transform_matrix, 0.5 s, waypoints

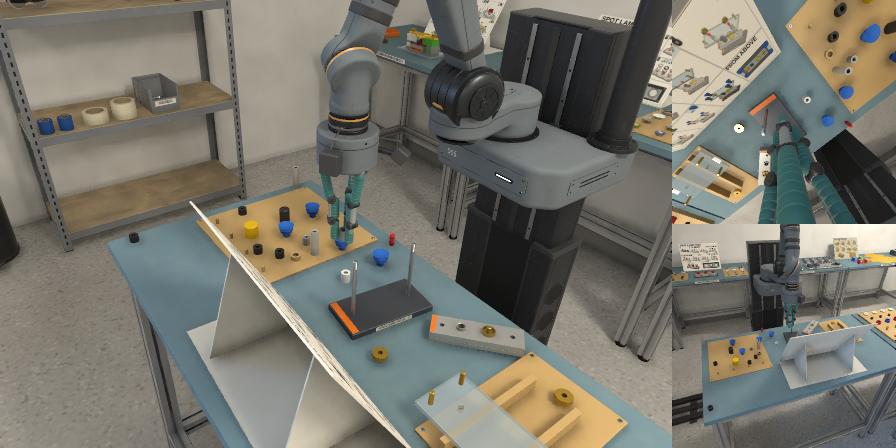R 432 -4 166, 0 -1 -100, 0 -100 1, 16. Base. Camera 890 628 678, -48 -69 -54, -83 56 2
matrix: 1.000 -0.002 0.003 0.432 -0.002 -1.000 -0.007 -0.004 0.003 0.007 -1.000 0.166; gripper: 0.016
base: 0.000 0.000 0.000

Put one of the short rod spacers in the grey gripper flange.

matrix: 1.000 0.001 0.000 0.436 0.001 -1.000 0.000 0.045 0.000 0.000 -1.000 0.161; gripper: 0.009
base: 0.000 0.000 -0.001
